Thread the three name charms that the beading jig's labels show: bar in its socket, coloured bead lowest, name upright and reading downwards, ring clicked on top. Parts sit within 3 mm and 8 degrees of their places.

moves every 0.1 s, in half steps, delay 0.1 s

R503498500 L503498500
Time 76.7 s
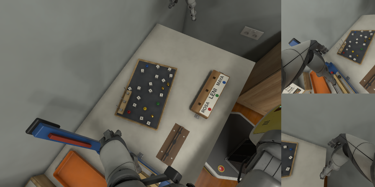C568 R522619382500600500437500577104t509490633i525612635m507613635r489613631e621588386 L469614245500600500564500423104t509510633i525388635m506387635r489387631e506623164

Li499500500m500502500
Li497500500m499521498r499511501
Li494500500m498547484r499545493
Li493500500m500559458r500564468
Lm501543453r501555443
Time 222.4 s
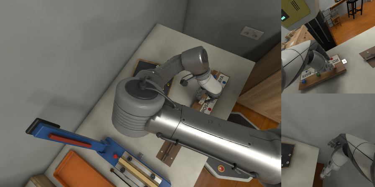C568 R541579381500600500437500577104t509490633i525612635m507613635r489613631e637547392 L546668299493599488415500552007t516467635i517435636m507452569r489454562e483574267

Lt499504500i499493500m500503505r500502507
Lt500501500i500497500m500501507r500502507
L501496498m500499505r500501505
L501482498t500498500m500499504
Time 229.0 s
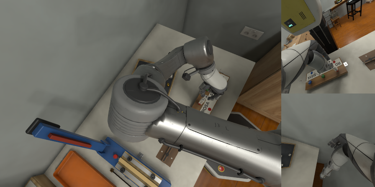C568 R541579381500600500437500577104t509490633i525612635m507613635r489613631e636547392 L546656299492599488415500553003t516463634i517435636m507452570r489455562e484567264

L502502501500498500500
L502508501
L501510498
L501510498
hold
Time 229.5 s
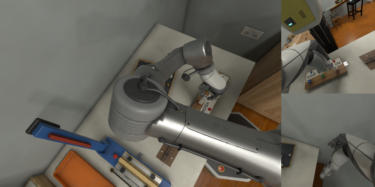C568 R541579381500600500437500577104t509490633i525612635m507613635r489613631e636547392 L545658299492599488415500552003t516463634i517435636m507452570r489455562e484568265

L503502500
hold
hold
L501498498
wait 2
L501512498t501494498i501505498
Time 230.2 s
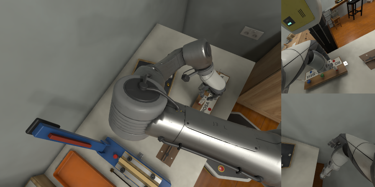C568 R541579381500600500437500577104t509490633i525612635m507613635r489613631e636547392 L546659299492599488415500552003t516463634i517435636m507452570r489455562e484568265

L501524498t500498500i500502500
L503522500t500501500i500499500
L503514500
L501506498t500501500i500499500
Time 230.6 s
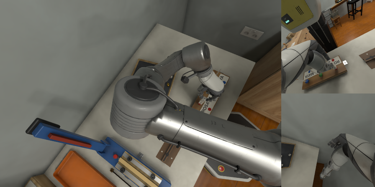C568 R540579381500600500437500577104t509490633i525612635m507613635r489613631e636547392 L546663299492599488415500552005t516464635i517434636m507452570r489455562e484571266

Lt500501500i500499500
Lt499503500i499497500
Lt499505500i499495500m500500502r500501503
Lm500502504r500501506
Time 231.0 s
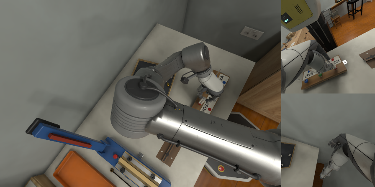C568 R541579381500600500437500577104t509490633i525612635m507613635r489613631e636547392 L545664299492599488415500552008t516467634i517432636m507452570r489455562e484571266

Lm500503505r500501506
Lm500502505r500501506
hold
L503482500m499500502r500500503
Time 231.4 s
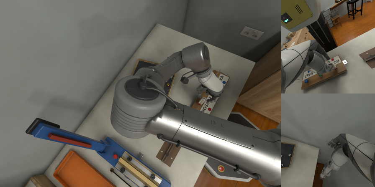C568 R541579381500600500437500577104t509490633i525612635m507613635r489613631e636547392 L545664299492599488415500552012t515470634i516428636m507455576r489457569e484571266

L500464497500502500500m499500502
L487448494500510500500
L468444492498520499500m500499502
L446470487497528500500
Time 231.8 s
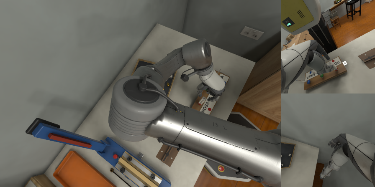C568 R541579381500600500437500577104t509490633i525612635m507613635r489613631e636547392 L543655299492599488418500557012t515470634i516428636m507455578r489456571e484566262

L427504485497534500500
L421522483496536499500m500499502e497508497
L420526481496538499500
L421528483496538502500
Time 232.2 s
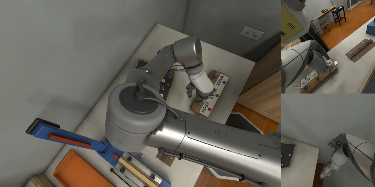C568 R540579381500600500437500577104t509490633i525612635m507613635r489613631e636547392 L527656295491599489434502575013t515470634i516428636m507454579r489456571e483566259

L424530482496536502500
L424530482496536502500
L423530481497538500500
L423530481497538500500
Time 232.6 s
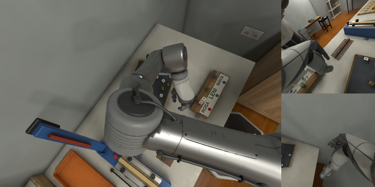C568 R541579381500600500437500577104t509490633i525612635m507613635r489613631e637547392 L510663291488599489457505590013t515470634i516428636m507454580r489456571e481569257

L423530481497536503500e498506499
L424530482497536503500e500504503
L424528482497538500500
L424530482497538500500
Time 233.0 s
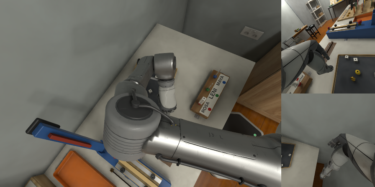C568 R540579381500600500437500577104t509490633i525612635m507613635r489613631e636547392 L493669288486599491484507598013t515470634i516428636m507454580r489456571e481570256

L423532481497538500500
L426536483497536500500
L435538485497536503500
L458536489497534503500
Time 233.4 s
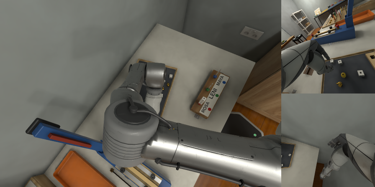C568 R540578381500600500437500577104t509490633i525612635m507613635r489613631e636547392 L476677284486599493511509599013t515470634i516428636m507454580r489456571e480573253

L479532494499528502500
L494518498
hold
L501498498500502500500
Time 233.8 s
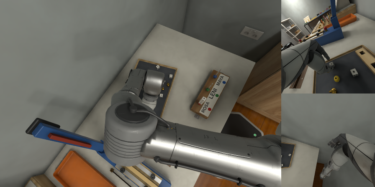C568 R540579381500600500437500577104t509490633i525612635m507613635r489613631e636547392 L472683283484599494526510596013t515470634i516428636m507454580r489456571e480575254

L501498498
hold
hold
hold
L501512498t501496500i501506500
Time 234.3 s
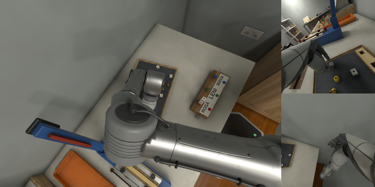C568 R540579381500600500437500577104t509490633i525612635m507613635r489613631e636547392 L472683283484599494527510596013t515470634i516428636m507454580r489456571e480574254

L501526496500498500500t501494500i501507500
L503522497i501507500
L503512500t501495500i500507500
L503504500t501495500i500507500
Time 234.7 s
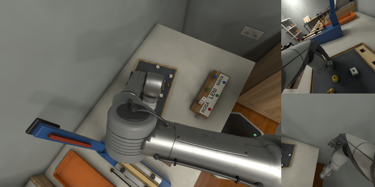C568 R540579381500600500437500577104t509490633i525612635m507613635r489613631e636547392 L471687283484599494526510596005t516465635i517434636m507453580r489456571e479578255

Lt500497499i500505498
Lt501493497i502509496m500500497r500500497
Lt501492497
Lt501489497i501509497m500500496r500500497
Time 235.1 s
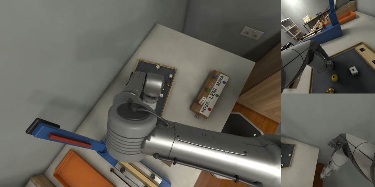C568 R540579381500600500437500577104t509490633i525612635m507613635r489613631e636547392 L471687283484599494526510596004t516465634i517437636m507453579r489456570e479578255

Lt501490498i501509498m500500497r500500497
hold
L503492500t501491498m500500497r500500497
L503482500499498502500
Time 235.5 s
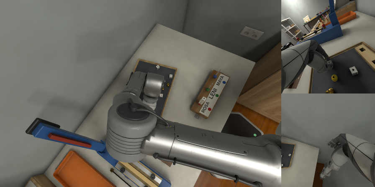C568 R540579381500600500437500577104t509490633i525612635m507613635r489613631e636547392 L471687283484599494526510596003t516464635i517437636m507453575r489456566e479578255

L509466502499490502500t501490498m500500497r500499497
L518452507502482501500t501490497m500500497e505476504
L540446514500474500500
L564446523500468500500t501490497m500499497r500499498
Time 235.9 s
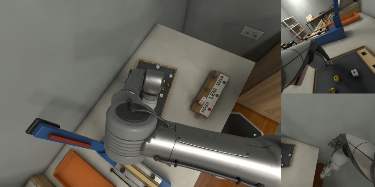C568 R540578381500600500437500577104t509490633i525612635m507613635r489613631e636547392 L474680284484598493517510598003t516464635i517437636m507453572r489455563e480573255

L578454530500466500500
L587464535500468500500t501491498
L590470535498468499500
L590470535500466497500
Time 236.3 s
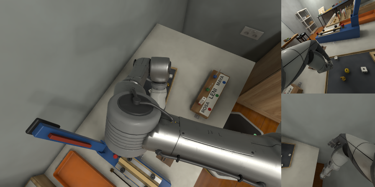C568 R540579381500600500437500577104t509490633i525612635m507613635r489613631e636547392 L491671290486598489493510599004t516464635i517437636m507452570r489454561e482571261

L592470536501466498500e513502539
L592470533501468498500e514496537
L592470533500468497500t500490497
L592472536500466497500t500490497
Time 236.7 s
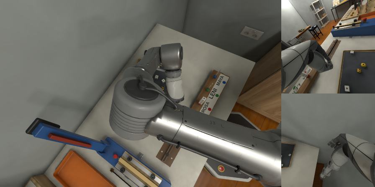C568 R541579381500600500437500577104t509490633i525612635m507613635r489613631e636547391 L510664298489598487468509594004t516464635i517437636m507452570r489454561e485571268

L590472535501466498500t500490497
L592472533501468498500t500491497
L592470533501466498500t500491498
L592472533501466498500t500491498
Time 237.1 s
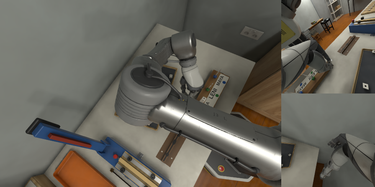C568 R540579381500600500437500577104t509490633i525612635m507613635r489613631e636547391 L530658306493598484446510584004t516464635i517437636m507452570r489454561e487571275

L592474533501466498500t500490498e516498531
L590480535501466498500t500490497e519500536
L583490531500468497500t500490497e514506530
L569500526503468497500t500490497
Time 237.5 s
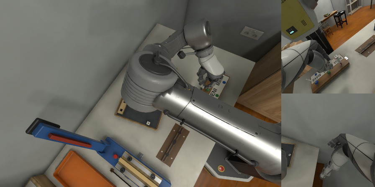C568 R541578381500600500437500577104t509490633i525612635m507613635r489613631e636547392 L549653313497598483427509568004t516464635i517437636m507452570r489454561e491570282

L546510517501470498500t500490497
L523516506501476498500t500490497
L509514502501486498500t500490497
L503504500t500491497
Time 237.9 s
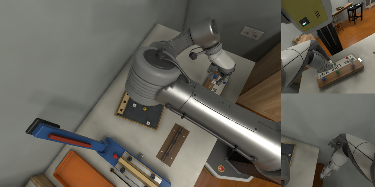C568 R541579381500600500437500577104t509490633i525612635m507613635r489613631e636547392 L557656316500598483416510553004t516464635i517437636m507452570r489454561e491572282

L501500498501498498500t500491497
Lt500490498
Lt500490498
Lt500490498
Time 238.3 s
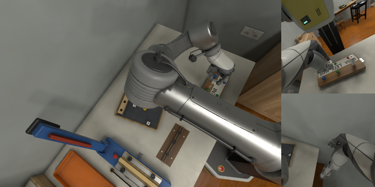C568 R541579381500600500437500577104t509490633i525612635m507613635r489613631e636547392 L557656317501599483415510551004t516464635i517437636m507452570r489454561e491573282

Lt500490497
Lt500490497
Lt500490497
Lt500490497
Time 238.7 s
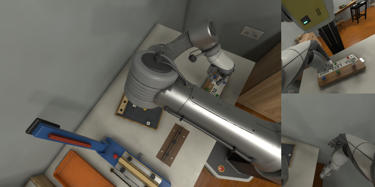C568 R541579381500600500437500577104t509490633i525612635m507613635r489613631e636547392 L557656317501599483415510551004t516464635i517437636m507452570r489454561e490573282

Lt500491497
L501502498500498500500t500491497
L501506498502496501500t500490497
L500510497t500490498
L500510497t500490498
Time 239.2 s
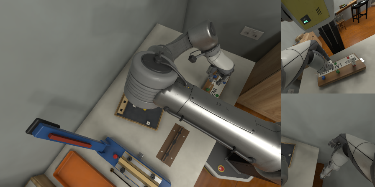C568 R541579381500600500437500577104t509490633i525612635m507613635r489613631e636547392 L557657317501599484414509550004t516464634i517437636m507452570r489454561e490573281

L501506498t500490498
Lt500490497
Lt500490497
Lt500490497
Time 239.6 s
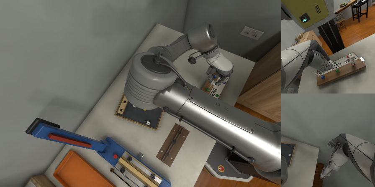C568 R541579381500600500437500577104t509490633i525612635m507613635r489613631e636547392 L557659317501599484414509550004t516464635i517437636m507452570r489454561e490574282

Lt500490497
Lt500490497
Lt500490497
Lt500491497
L501506498t500493498i501507498
L501544498t500498499i500502499
L501582498t500500501i500499500
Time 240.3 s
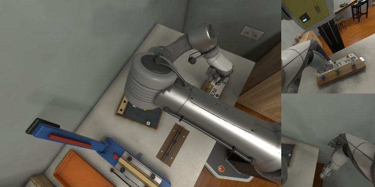C568 R541578381500600500437500577104t509490633i525612635m507613635r489613631e636547392 L557660317501599484414509550004t516465635i517437636m507452570r489454561e490577282

L501580498t500501500
L501554498i500499500
L503524497t500501500i500499500
L503506497t500503500i500497500
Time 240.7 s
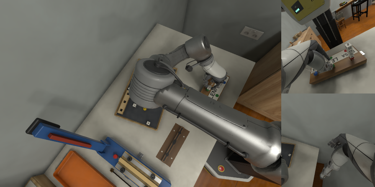C568 R540579381500600500437500577104t509490633i525612635m507613635r489613631e636547392 L557675317501599483414510550007t516466635i517435636m507452570r489454561e491586285

Lt499506499i499493499m500500502r500501503
Li499493499m500499504r500501506
Lt500502499m500500505r500501506
L501496498i500498500m500499505r500501506
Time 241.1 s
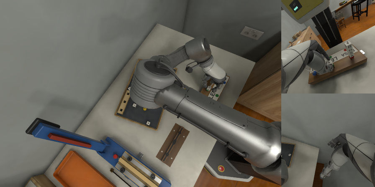C568 R541578381500600500437500577104t509490633i525612635m507613635r489613631e636547392 L557675316501599484414509550015t515471634i516429635m507452572r489455565e491586285

L501480498t500499500m500502505r500501504
L501462498500502500500i500501500m500502505r500501503
L501448498500510500500m499501504
L501438498500522500500r500500501
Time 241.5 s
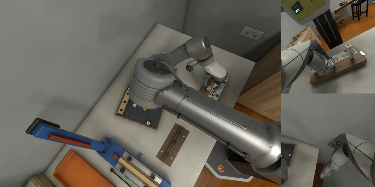C568 R541579381500600500437500577104t509490633i525612635m507613635r489613631e636547392 L557670316501599484415509551014t515471634i517428635m507454578r489457571e491581284

L501434498498532499500
L498436499497536500500m500500501
L483446502499538502500
L466460503500538500500e516466513
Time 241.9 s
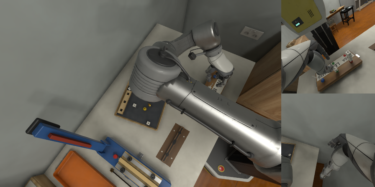C568 R541579381500600500437500577104t509490633i525612635m507613635r489613631e636547392 L556656317497599484429510570014t515471634i517428635m506453580r489457571e494572288

L451482504500538500500e511480509
L441500503499538502500
L438512504499538502500
L438514504499538502500
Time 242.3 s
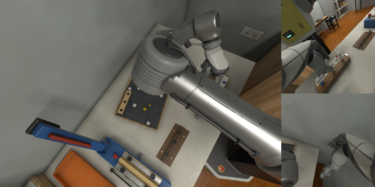C568 R541579381500600500437500577104t509490633i525612635m507613635r489613631e636547391 L545653318493599485452510587014t515471634i517428635m507453580r489457571e496570289

L439516502500538503500
L439516502500538503500
L438516504500540503500
L438518504500540503500
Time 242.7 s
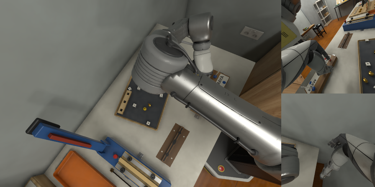C568 R541579381500600500437500577104t509490633i525612635m507613635r489613631e636547391 L531657319489599488479510597014t515471634i517428635m507453580r489457571e496570289

L438518504500538503500
L438516504500538503500
L439516502502538501500
L439516502502538501500
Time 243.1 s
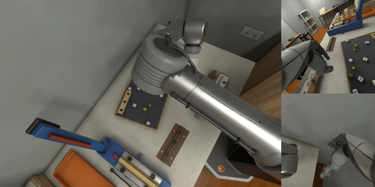C568 R541579381500600500437500577104t509490633i525612635m507613635r489613631e636547391 L517661320486599491508510599014t515471634i517428635m507453580r489457571e495570288

L438516504500540503500e498494496
L438516504500540503500e498494496
L438516504500538500500e495494491
L439518502500538500500
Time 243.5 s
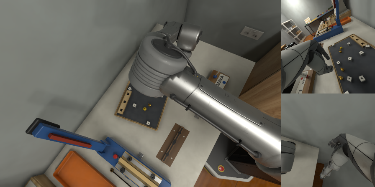C568 R541579381500600500437500577104t509490633i525612635m507613635r489613631e636547392 L503664321484599496536510593014t515471634i517428635m507453580r489457571e494568286

L438518501502538501500
L436516502502538501500
L438516504502540501500
L439516502502540501500
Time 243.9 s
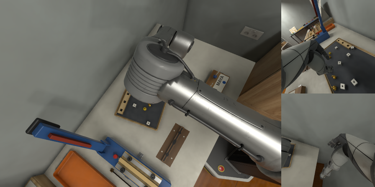C568 R541579381500600500437500577104t509490633i525612635m507613635r489613631e637547392 L489668322484599500561510579014t515471634i517428635m507453580r489457571e492567281

L438516501502538501500
L436516502502538501500
L436518502502538501500
L438518504502540501500
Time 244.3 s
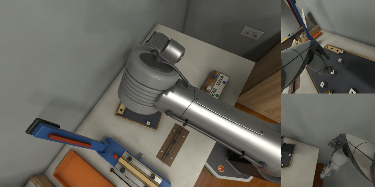C568 R541579381500600500437500577104t509490633i525612635m507613635r489613631e637547392 L475672323485599505581509558014t515471634i517428635m507453580r489457571e488566275

L439518502502540501500
L438518501502538501500
L439522502502538501500
L445528501502538501500
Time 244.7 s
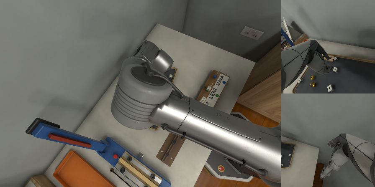C568 R541579381500600500437500577104t509490633i525612635m507613635r489613631e637547392 L462676324487599509594510533014t515471634i517428635m507453580r489457571e485567267

L462530500502534501500
L480528499502528501500e494516492
L493518499502516501500e499510502
hold
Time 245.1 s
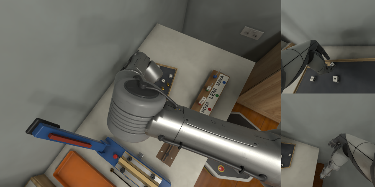C568 R540579381500600500437500577104t509490633i525612635m507613635r489613631e637547392 L454682325489599512599510510014t515471634i517428635m507453580r489457571e483569265

hold
hold
hold
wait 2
L500502503t501497500i500503500
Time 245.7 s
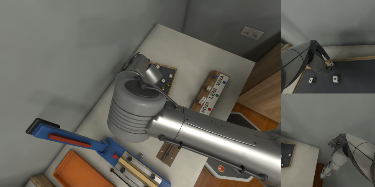C568 R540579381500600500437500577104t509490633i525612635m507613635r489613631e636547391 L454682325489599513599510510014t515471634i517428635m507453580r489457571e484570264

L499508504t501496500i500505500
L500514503
L502518501500502500500t500497500i500505500
L503516500t500497500i500505500
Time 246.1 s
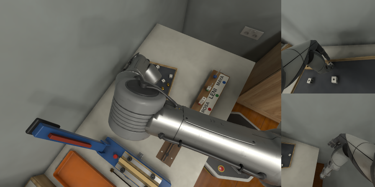C568 R540579381500600500437500577104t509490633i525612635m507613635r489613631e636547392 L453685326489599513599510510008t516467634i517433636m507453580r489457571e483572266

L501508498t500497500i500505500
L501502498t501497500i501506500
Li501504499m500500499
Lt500494498i501507497m500500497r500500497
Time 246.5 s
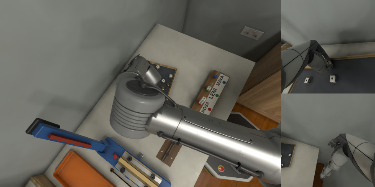C568 R540579381500600500437500577104t509490633i525612635m507613635r489613631e636547392 L453687326489599513599510509005t516465634i517436636m507453580r489457571e483573266

Lm500500496
Lt501491498i501508498r500500497
Lt501491498m500500497r500500497
Lt501491498m500500497r500500497
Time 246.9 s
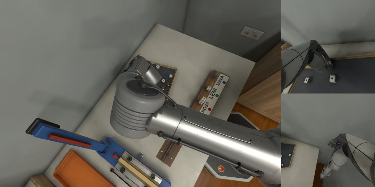C568 R540579381500600500437500577104t509490633i525612635m507613635r489613631e636547392 L453687326489599513599510509004t516465634i517437636m507453577r489457568e483573266

L501492498m500500497r500500497
L503482500500498500500t501492498m500500497r500500497
L508466499500488500500
L517454498500478500500t501492498m500500497r500499498
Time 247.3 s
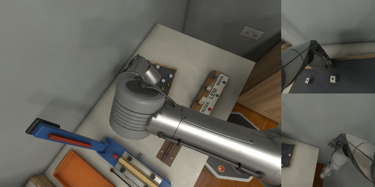C568 R540579381500600500437500577104t509490633i525612635m507613635r489613631e636547392 L453685325489599513599510511004t516465634i517437636m507453573r490456564e484571266

L533452498500470500500
L545458495500466500500
L554468497500464500500t501492498m500499498r500499499
L558476495498462499500
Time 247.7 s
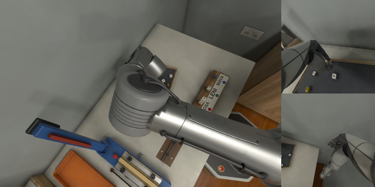C568 R541578381500600500437500577104t509490633i525612635m507613635r489613631e636547391 L460676325486598511594510533004t516465634i517437636m507453571r489455563e486567269

L561480495497462500500
L562482494499462502500
L562482494500462500500
L561484495498462499500e517506537
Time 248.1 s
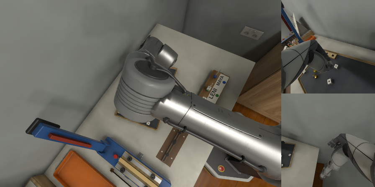C568 R540579381500600500437500577104t509490633i525612635m507613635r489613631e636547391 L473672324483598506581510558004t516465634i517437636m507452569r489455562e489567275

L561484495498462499500e518506538
L562484494498462499500
L562484494498462499500
L561486495500462500500
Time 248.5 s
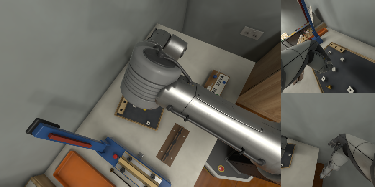C568 R541579381500600500437500577104t509490633i525612635m507613635r489613631e636547392 L486668322483598501561510578004t516465634i517437636m507452569r489455562e492567282

L559486494500464500500
L559484494500464497500
L561484495500462497500
L560486492500462500500
